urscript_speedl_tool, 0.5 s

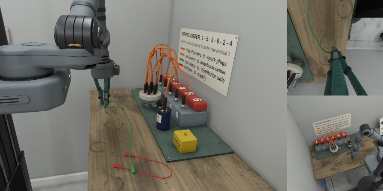R -168 376 846, 1 99 10, -53 9 -84, 14. Base. Camera 515, 1 37 93, 100 -3 0

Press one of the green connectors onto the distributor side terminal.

speedl(in_tool([0.027, -0.191, 0.022, 0.44, 0.55, -0.01]), a=5)
rq_move(240)
set_base([0.000, 0.000, 0.000])
